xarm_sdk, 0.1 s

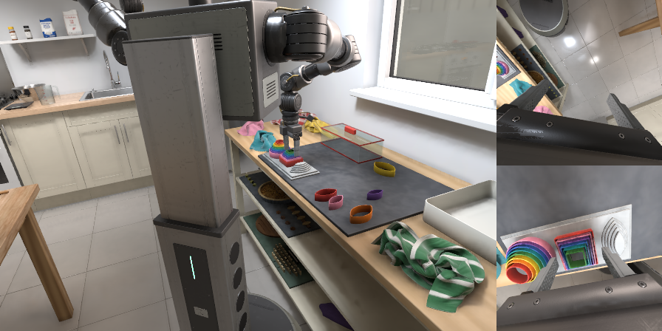R 489 -100 88, 0 0 -100, -73 -68 0, 82. L 380 507 499, 0 0 -100, 0 100 0, 110. Base. Camera -730 -452 589, 83 38 -40, 39 -92 -8
right.set_servo_cartesian([488.6, -99.8, 88.5, -179.9, -0.1, -46.9])
right.set_gripper_position(635)
left.set_servo_cartesian([380.0, 507.4, 498.9, -180.0, 0.0, -180.0])
left.set_gripper_position(850)
base.move(0.0, 0.0, 0.0)

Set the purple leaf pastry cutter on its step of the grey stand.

right.set_servo_cartesian([476.5, -122.1, 133.3, -179.8, 0.4, -47.4])
left.set_servo_cartesian([379.7, 507.0, 499.1, -180.0, 0.0, -180.0])
